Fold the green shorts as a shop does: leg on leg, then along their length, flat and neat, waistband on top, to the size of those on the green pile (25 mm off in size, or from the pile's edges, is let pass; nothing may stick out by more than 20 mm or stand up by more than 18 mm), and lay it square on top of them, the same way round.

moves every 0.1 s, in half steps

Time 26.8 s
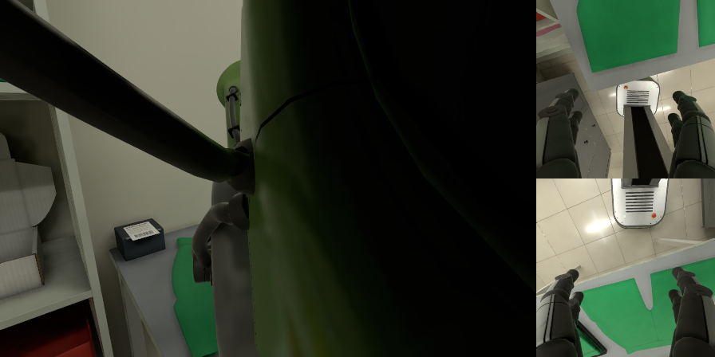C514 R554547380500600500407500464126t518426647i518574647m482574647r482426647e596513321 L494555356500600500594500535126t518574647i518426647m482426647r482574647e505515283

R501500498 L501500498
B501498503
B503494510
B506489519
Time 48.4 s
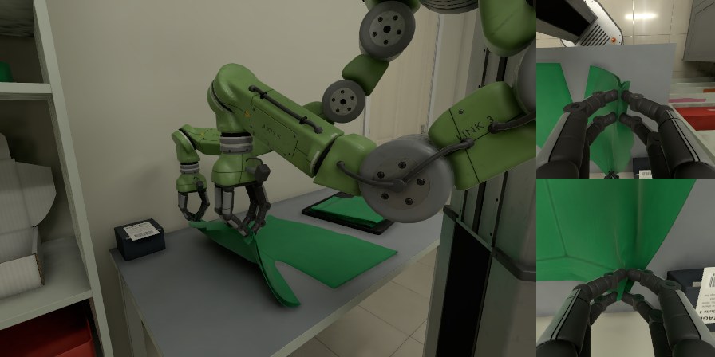C514 R438582467500600500418501443000t518495646i518509646m482499644r482482645e512514444 L486553377500600500418500443001t518500645i518484646m482481646r482497644e543518334

B486486500
B478477500
B470469499
B464462499
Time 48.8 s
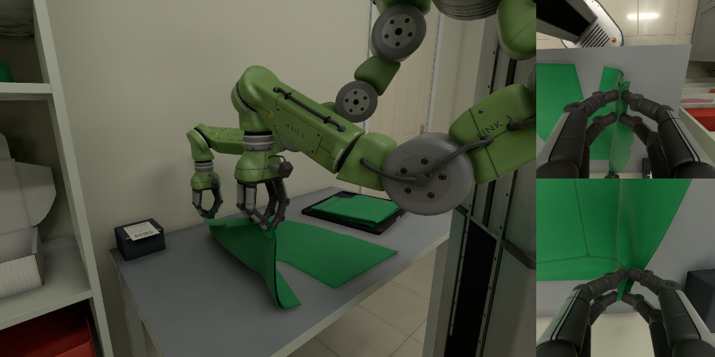C514 R451582475501600501418501443000t518495646i518509646m482499644r482482645e523514451 L498553386500600500418500443001t518500645i518484646m482481646r482497644e554518341

B459457500
B457455500
B456455499
B458456499
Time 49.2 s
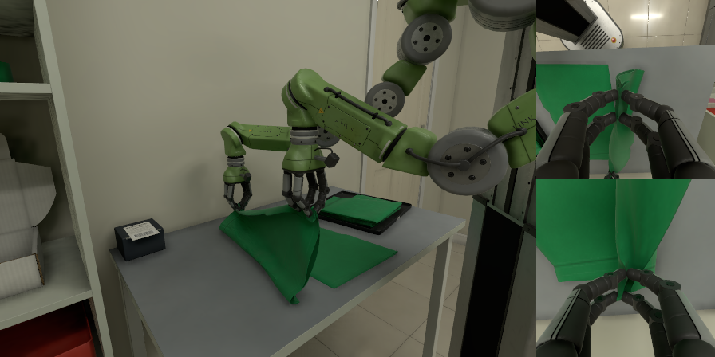C514 R472582490500600500418500443000t518495646i518509646m482499644r482482645e545514467 L519553400500600499418500443001t518500645i518484646m482481646r482497644e576518357

B460458500
B464463500
B470469500
B478476499
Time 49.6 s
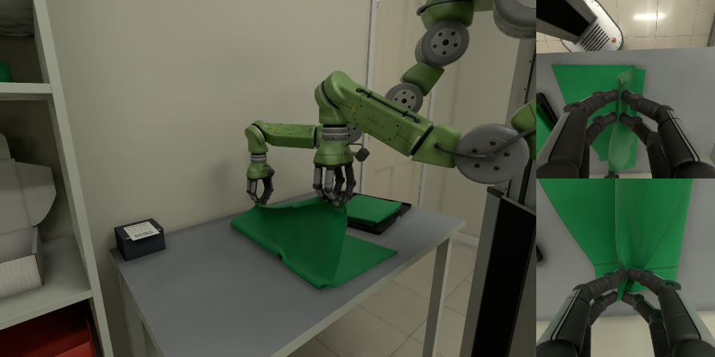C514 R492582504500600500418500443000t518495646i518509646m482499644r482482645e564514480 L540553415500600499418499443001t518500645i518484646m482481646r482497644e595518370

B486485500
B494494500
hold
hold
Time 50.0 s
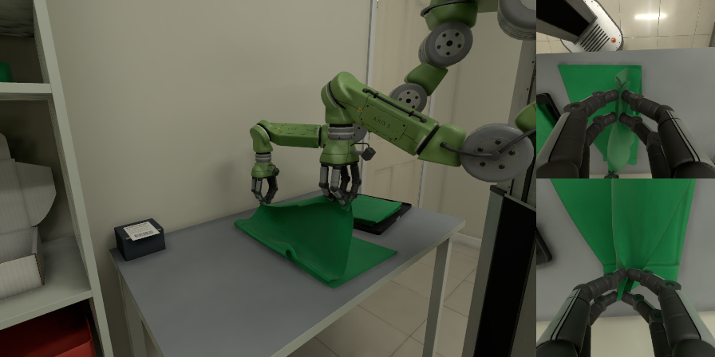C514 R495582506500600500418500443000t518495646i518509646m482499644r482482645e568514483 L542553416500600499418500443001t518500645i518484646m482481646r482497644e599518373

hold
hold
hold
hold
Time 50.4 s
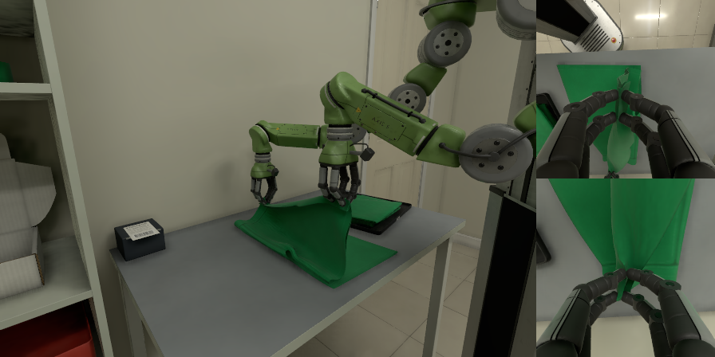C514 R494582506500600500418501443000t518495646i518509646m482499644r482482645e568514483 L542553416500600499418500443001t518500645i518484646m482481646r482497644e599518373

hold
hold
hold
hold
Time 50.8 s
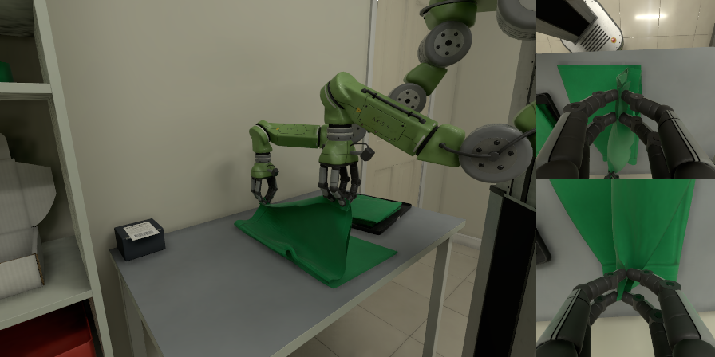C514 R495582506500600500418501443000t518495646i518509646m482499644r482482645e568514483 L542553416500600499418500443001t518500645i518484646m482481646r482497644e599518373

hold
hold
hold
R503498499
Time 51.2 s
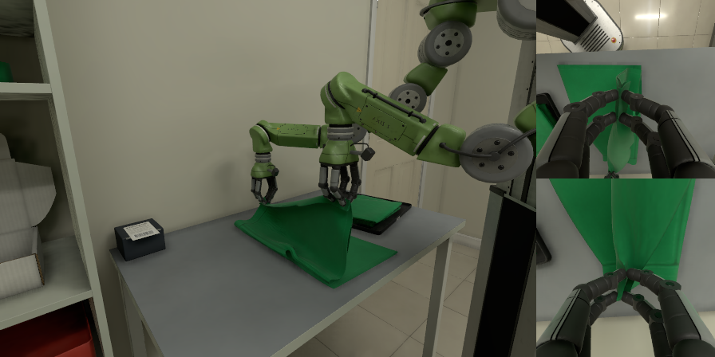C514 R495582506500600500418500443000t518495646i518509646m482499644r482482645e568514483 L542553416500600499418500443001t518500645i518484646m482481646r482497644e599518373

hold
hold
hold
hold
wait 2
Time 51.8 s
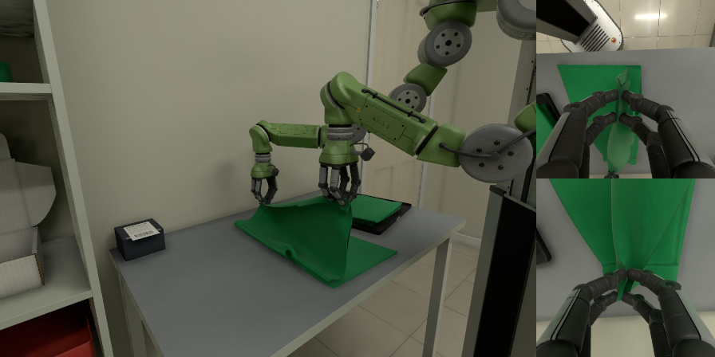C514 R495582506500600500418500443000t518495646i518509646m482499644r482482645e568514483 L542553416500600499418500443001t518500645i518484646m482481646r482497644e599518373

hold
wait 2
R496492495 L499496494499500502500
R489486491 L495492492498500503500
R484482485 L490488489497500505500
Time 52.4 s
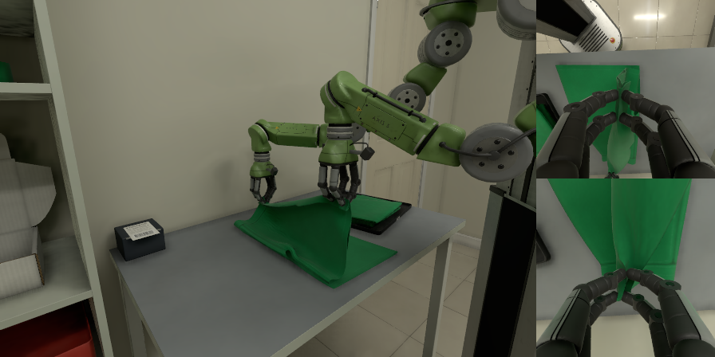C514 R493581505500600500418500443000t518495646i518509646m482499644r482482645e567513483 L541552416499600499418498443001t518500645i518484646m482481646r482497644e599517373

R477478480 L488484485496500507500
R472476480 L487484482496498507500
R473478478 L485482483497498508500
R473478478 L485482486496500507500
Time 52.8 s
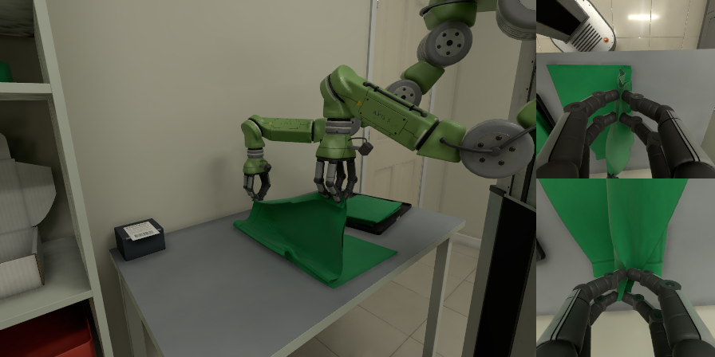C514 R487576501501600500418501443000t518495646i518509646m482499644r482482645e562508481 L538549412494600496419493442001t518500645i518484646m482481646r482497644e599516373

R473480478 L486482484495500508500
R473480478 L486482484495500508500
R473480478 L487482487495500508500
R471480479 L487482487495500508500
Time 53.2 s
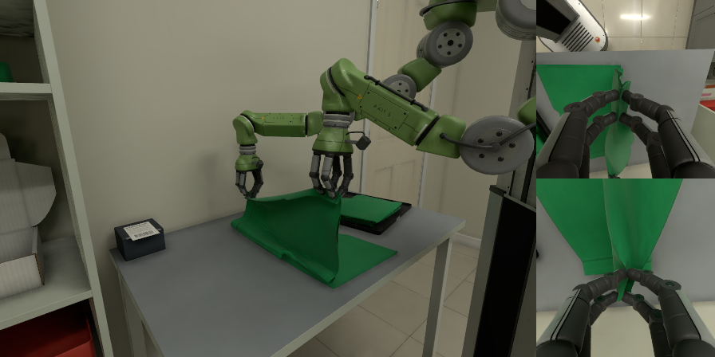C514 R481572496501600500418501443000t518495646i518509646m482499644r482482645e556502480 L534545409488599492419486443001t518500645i518484646m482481646r482497644e599514373

R472482477 L487482487496500507500
R479486482 L490484489497500505500
R486490489 L494488491497500505500
R493494493
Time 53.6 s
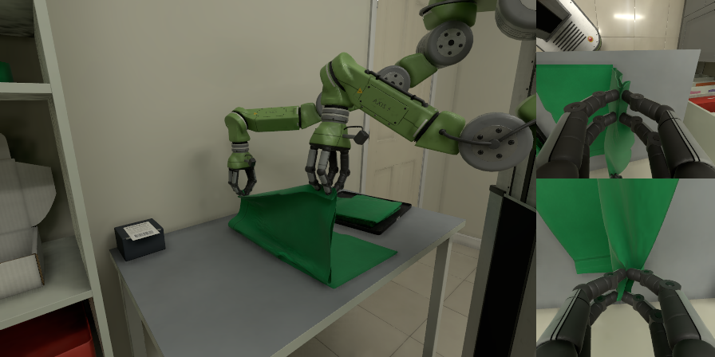C514 R475570492501600500418501443000t518495646i518509646m482499644r482482645e550494479 L531542407484598489420481443000t518501645i518484646m482481646r482497644e599513373

hold
hold
R504496500
hold
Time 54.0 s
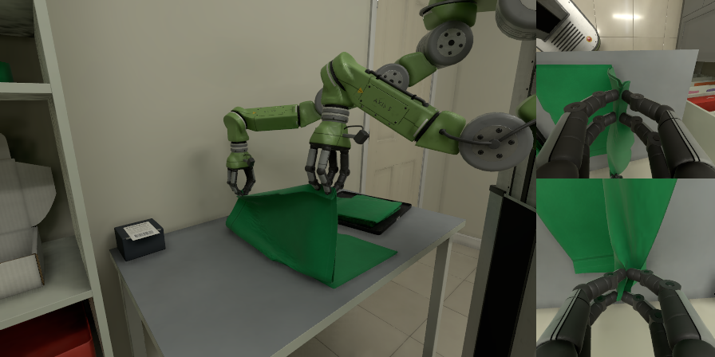C514 R475570492500600500418501443000t518495646i518509646m482499644r482482645e550493479 L531542407484598489420480443000t518501645i518484646m482481646r482497644e599513373

hold
hold
hold
hold
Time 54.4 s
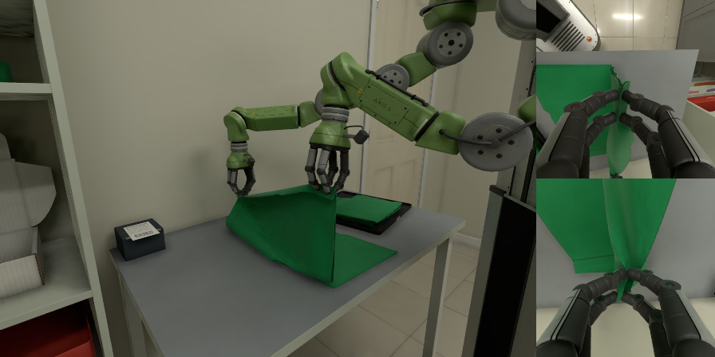C514 R475570492500600500418501443000t518495646i518509646m482499644r482482645e550493479 L531542407484598489420480443000t518501645i518484646m482481646r482497644e599513373

hold
hold
hold
hold
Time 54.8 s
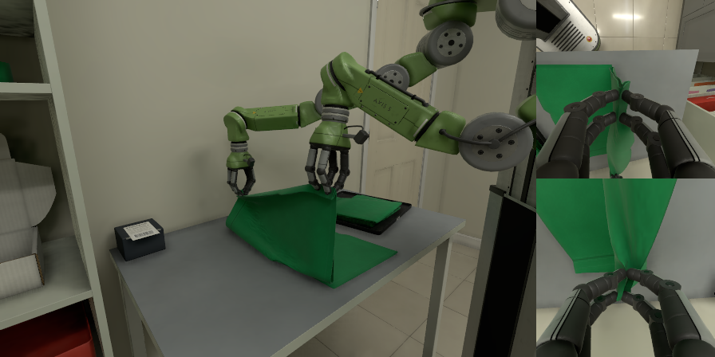C514 R475570492500600500418500443000t518495646i518509646m482499644r482482645e550493479 L531542407484598489420480443000t518501645i518484646m482481646r482497644e599513373

hold
hold
hold
hold
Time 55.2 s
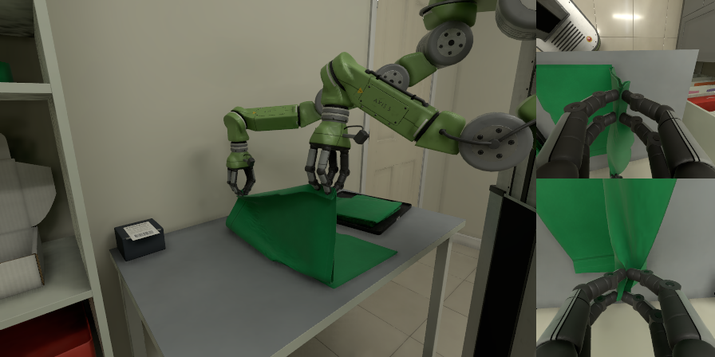C514 R475570492500600500418500443000t518495646i518509646m482499644r482482645e550493479 L531542407484598489420480443000t518501645i518484646m482481646r482497644e599513373

hold
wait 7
R506502499 L506502502
R507506500 L510508504501500498500
R508510503499498502500 L513514506
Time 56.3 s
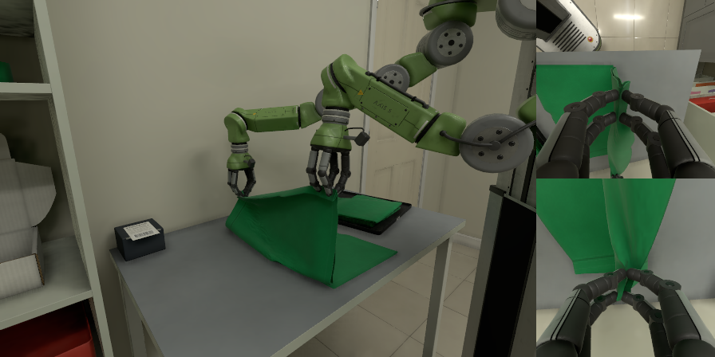C514 R475571492500600500418500443000t518495646i518509646m482499644r482482645e550494479 L532544408485598489420481443000t518501645i518484646m482481646r482497644e599513373

R510512504 L517518511502502497500
R511518505 L522524514503502495500e507504497
R511520505 L525528516503500495500e509502494
R513518506 L527530517503500495500e509506494
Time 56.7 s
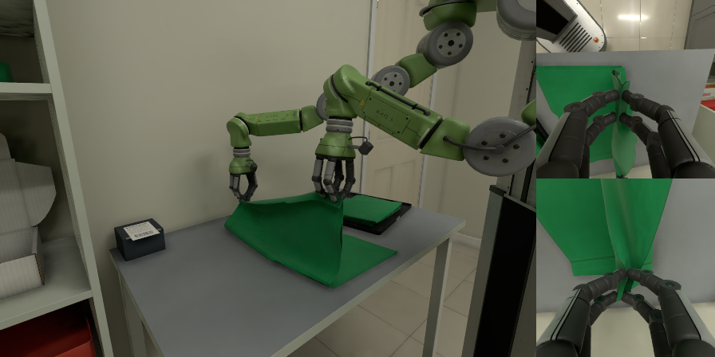C514 R476575493500600500418500442000t518495646i518509646m482499644r482482645e551496479 L536549411488599491419485443000t518500645i518484646m482481646r482497644e601515372

R515520507 L529532518503500495500e508508495
R515518507 L530534519504500493500e509508494
R515516507 L530534519506500494500e509510494
R516514508 L530534519506500494500
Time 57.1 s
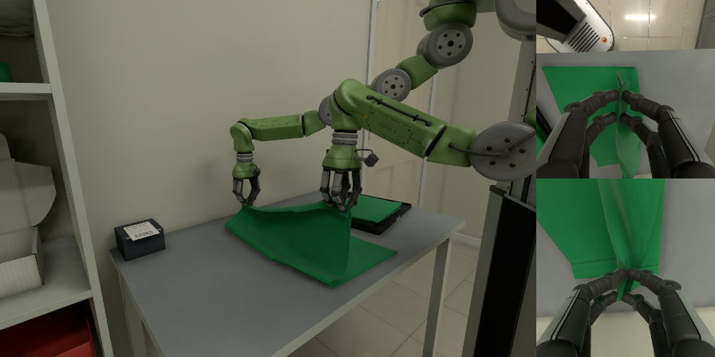C514 R479580495500600500418500442000t518495646i518509646m482499644r482482645e553500480 L543557416493600494419491443001t518500645i518484646m482481646r482497644e603517371

R518516509 L533534519507500493500
R518514509 L532534520507500493500
R518514509 L532536520504500493500
R518514509 L535538520503500495500
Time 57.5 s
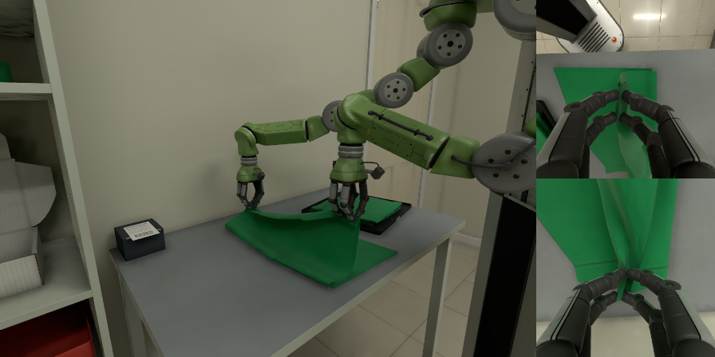C514 R483583497500600500418500442000t518495646i518509646m482499644r482482645e556504481 L550566421498600498418497442001t518500645i518484646m482481646r482497644e604521369

R518512509 L534538522505500496500
R518512509 L534536522
R516514508 L532536520501502498500
R516514508 L534536522501502498500
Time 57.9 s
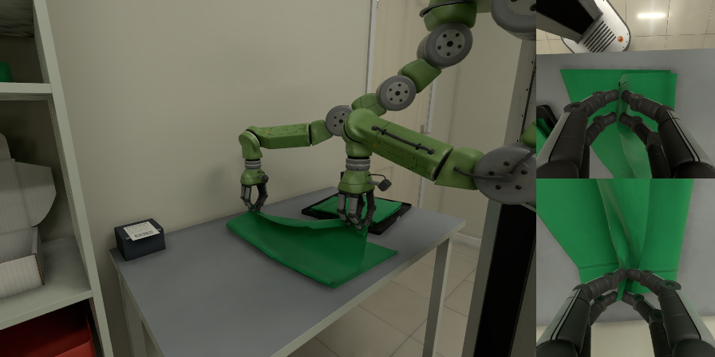C514 R486587500500600500418500442000t518495646i518509646m482499644r482482645e559508482 L557574425500600499418499443001t518500645i518484646m482481646r482497644e606526368

R516512508 L534536522
R515512507 L534536522
R513512509 L535538520
R513510509 L533538519
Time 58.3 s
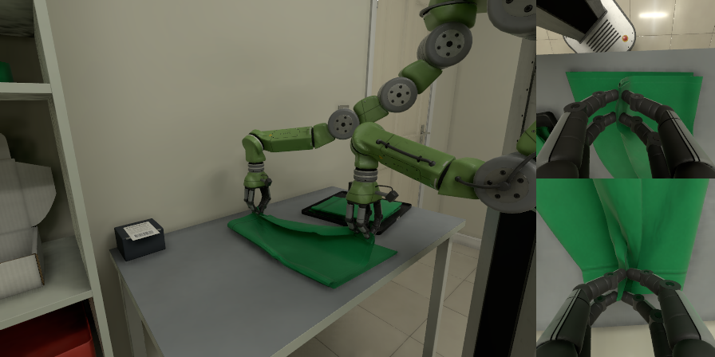C514 R488590502500600500418500442000t518495646i518509646m482499644r482482645e562510482 L564583430500600499418499443001t518500645i518484646m482481646r482497644e606530367

R515512507 L532536520
R515512507 L532534520
R513512509 L530534519
R512514508 L528532516
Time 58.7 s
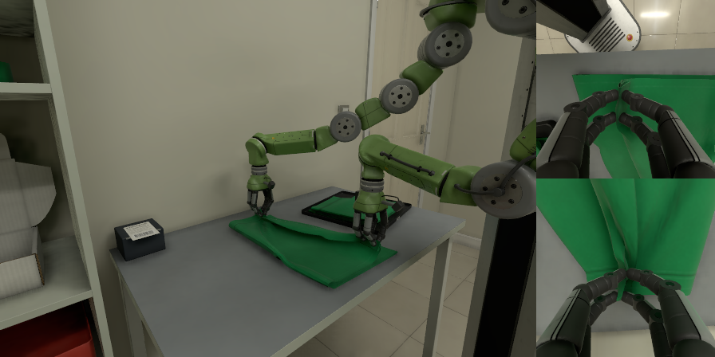C514 R491593504500600500418500442000t518495646i518509646m482499644r482482645e564513483 L570591435500600499418499443001t518500645i518484646m482481646r482497644e606532367

R513516506 L526530514
R513512506 L523526512
R511510505 L518520509
R508508503 L513514506
